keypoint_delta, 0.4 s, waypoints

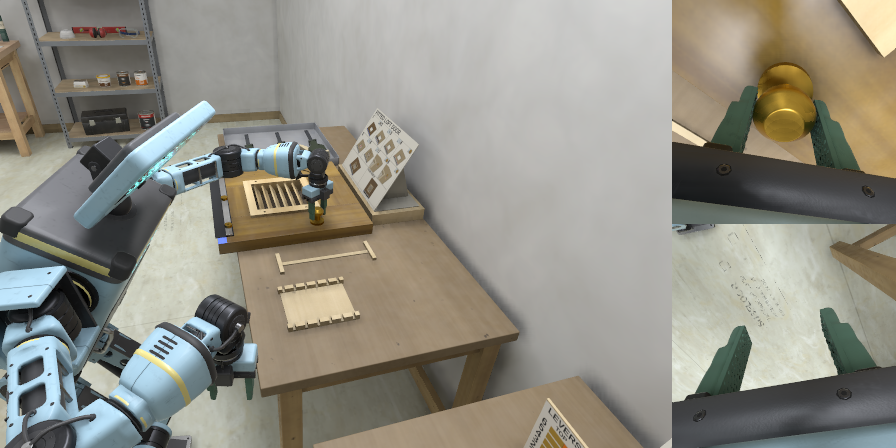R -185 776 557, 0 100 0, 100 0 2, 62. L -38 830 1351, 0 100 -1, 69 1 73, 46. Base. Camera 1712, 2 54 84, 100 -4 0

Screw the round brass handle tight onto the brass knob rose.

L501500499508500460488500544 B500500500
